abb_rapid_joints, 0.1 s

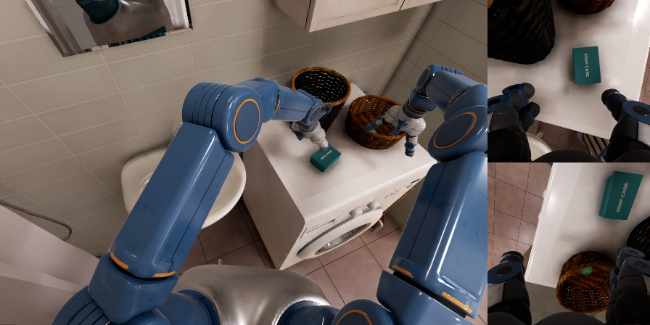R joints 22 58 -2 48 -15 66 -65, 596 -421 180, 3 4 -100, 68 73 5, 115, tips 0 -72 116, 15 71 117, -15 70 118. L joints -28 71 -1 67 -20 26 84, 599 -176 155, 34 -31 -89, -72 -69 -3, 85, tips 0 55 116, 15 -53 117, -16 -52 117. Torso joints 304. Camera 52 6 777, 56 5 -82, 8 -100 0
T_ROB_R: MoveAbsJ [22.0,57.8,-2.1,48.2,-15.2,66.0,-65.0], vmax, fine, tool0;
T_ROB_R: g_MoveTo 114.6;
T_ROB_R: Set_thumb [0.0,-71.5,115.7];
T_ROB_R: Set_index [15.1,70.6,117.3];
T_ROB_R: Set_middle [-15.2,70.4,117.5];
T_ROB_L: MoveAbsJ [-27.7,71.1,-1.2,67.5,-19.9,25.6,84.3], vmax, fine, tool0;
T_ROB_L: g_MoveTo 84.8;
T_ROB_L: Set_thumb [0.0,54.7,115.7];
T_ROB_L: Set_index [15.4,-53.0,117.4];
T_ROB_L: Set_middle [-15.5,-52.3,117.0];
Set_torso [303.8];

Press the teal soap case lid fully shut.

T_ROB_R: MoveAbsJ [22.0,57.9,-2.1,48.0,-15.2,66.0,-65.0], vmax, fine, tool0;
T_ROB_R: Set_thumb [0.0,-71.5,115.9];
T_ROB_R: Set_index [15.1,70.5,117.4];
T_ROB_R: Set_middle [-15.2,69.8,117.6];
T_ROB_L: MoveAbsJ [-27.9,70.4,-1.3,68.4,-19.8,25.6,84.5], vmax, fine, tool0;
T_ROB_L: g_MoveTo 85.7;
T_ROB_L: Set_thumb [0.0,54.7,115.5];
T_ROB_L: Set_index [15.4,-53.4,117.4];
T_ROB_L: Set_middle [-15.5,-52.7,117.0];
